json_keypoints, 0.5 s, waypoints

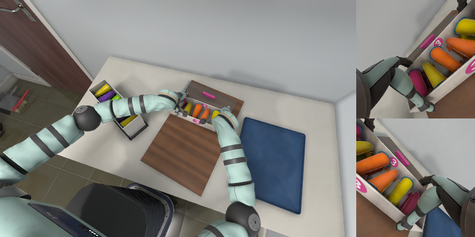R 660 -247 59, 0 0 -100, 100 0 0, 81, tips 13 -19 99, 18 98 99, 3 99 100. L 660 -46 60, 0 0 -100, -100 0 0, 81, tips 12 19 99, 18 -98 99, 4 -98 100. Base. Camera 304 -234 760, 36 22 -91, 43 -90 -5
{"right": {"points": [660.2, -247.1, 179.3, 609.6, -246.9, 59.4, 710.2, -246.9, 59.1], "thumb": [12.8, -19.4, 98.7], "index": [17.7, 98.1, 99.2], "middle": [3.5, 98.6, 99.9]}, "left": {"points": [660.5, -45.8, 180.0, 609.8, -45.6, 60.1, 710.4, -45.5, 59.9], "thumb": [12.4, 19.2, 98.6], "index": [17.8, -97.8, 99.1], "middle": [3.5, -98.2, 100.4]}, "base": [0.0, 0.0, 0.000]}

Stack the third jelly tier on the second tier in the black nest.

{"right": {"points": [661.7, -246.7, 179.1, 611.2, -246.6, 59.2, 711.8, -246.6, 59.0], "thumb": [12.8, -19.8, 98.8], "index": [17.7, 98.5, 99.0], "middle": [3.5, 98.6, 100.6]}, "left": {"points": [662.2, -45.9, 179.3, 611.6, -45.6, 59.4, 712.2, -45.6, 59.2], "thumb": [12.5, 19.5, 98.4], "index": [17.8, -97.9, 99.0], "middle": [3.5, -98.3, 100.3]}, "base": [0.0, -0.1, 0.000]}
